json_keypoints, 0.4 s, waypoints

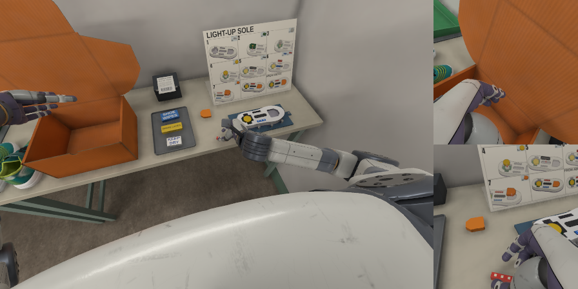R 459 -140 45, 35 49 -80, 82 -58 0, 17, tips 15 25 124, 15 69 126, 7 44 74, -10 40 66, -21 39 59. L 559 307 260, 56 -62 -55, -59 -76 26, 96, tips 15 12 123, 21 -106 124, 4 -106 125, -13 -107 122, -28 -104 102. Base. Camera 115 -19 566, 50 -14 -86, -27 -96 0
{"right": {"points": [417.3, -198.8, 140.8, 444.3, -129.4, 44.9, 474.4, -150.7, 45.0], "thumb": [15.1, 24.7, 124.5], "index": [14.8, 69.5, 125.6], "middle": [6.7, 43.8, 74.2], "ring": [-10.1, 40.0, 66.1], "little": [-21.2, 39.0, 59.4]}, "left": {"points": [491.9, 381.2, 325.7, 524.3, 262.4, 274.7, 593.2, 350.8, 244.5], "thumb": [15.0, 12.0, 123.1], "index": [21.1, -105.6, 124.2], "middle": [4.0, -106.2, 125.3], "ring": [-12.6, -106.9, 121.5], "little": [-28.2, -104.4, 102.2]}, "base": [0.0, 0.0, 0.000]}

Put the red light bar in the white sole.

{"right": {"points": [418.3, -199.2, 118.6, 449.9, -133.1, 22.7, 470.8, -147.9, 22.8], "thumb": [15.2, 33.0, 124.5], "index": [15.9, 59.5, 125.7], "middle": [6.6, 43.9, 74.4], "ring": [-10.2, 40.0, 66.2], "little": [-20.9, 38.8, 59.4]}, "base": [0.0, -0.1, 0.000]}
